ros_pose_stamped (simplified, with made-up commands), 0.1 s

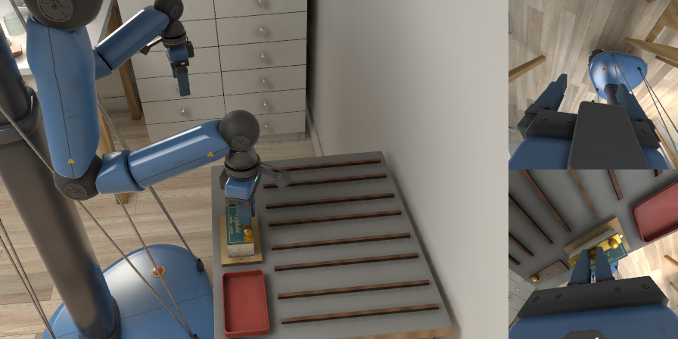R 312 -270 78, -1 0 -100, -54 -84 0, 15. L 281 280 90, 0 0 -100, 0 -100 0, 94. Base. Camera 143 -1017 880, 19 73 -66, 95 -29 -5
right_pose: {position: {x: 0.3118, y: -0.2704, z: 0.0776}, orientation: {x: 0.959, y: -0.282, z: -0.002, w: 0.002}}
right_gripper: {position: 0.0145}
left_pose: {position: {x: 0.2810, y: 0.2801, z: 0.0903}, orientation: {x: -1.000, y: 0.000, z: 0.000, w: 0.000}}
left_gripper: {position: 0.0940}
base: {forward: 0.0000, left: 0.0000, turn_left: 0.000}

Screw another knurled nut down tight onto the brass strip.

right_pose: {position: {x: 0.3118, y: -0.2705, z: 0.0766}, orientation: {x: 0.874, y: -0.485, z: -0.003, w: 0.001}}
right_gripper: {position: 0.0120}
left_pose: {position: {x: 0.2811, y: 0.2800, z: 0.0902}, orientation: {x: -1.000, y: 0.000, z: 0.000, w: 0.000}}
base: {forward: 0.0001, left: 0.0000, turn_left: 0.000}
